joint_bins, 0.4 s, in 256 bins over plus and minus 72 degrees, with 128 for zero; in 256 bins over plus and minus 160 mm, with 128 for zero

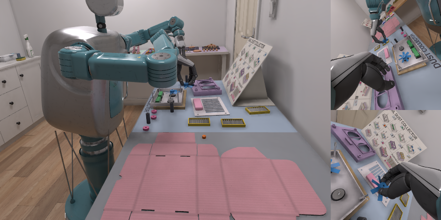R joints 100 13 -78 117 53 -96 78, 471 38 125, 0 0 -100, 94 33 0, 16, tips 15 32 124, 24 62 125, 7 65 125. L joints 83 86 -52 114 120 -77 -41, 431 334 167, 0 0 -100, -33 94 0, 30, tips 15 -24 124, 23 -70 125, 6 -69 125. Torso joints 168. Base. Camera 513 -970 418, -13 91 -39, 99 11 -6

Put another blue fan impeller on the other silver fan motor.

134 111 120 133 130 128 142 3 128 129 128 128 128 128 128 128 128 128 128 128 128 128 128 128 81 128 128 128 128 128 128 128 128 128 127 128 128 128
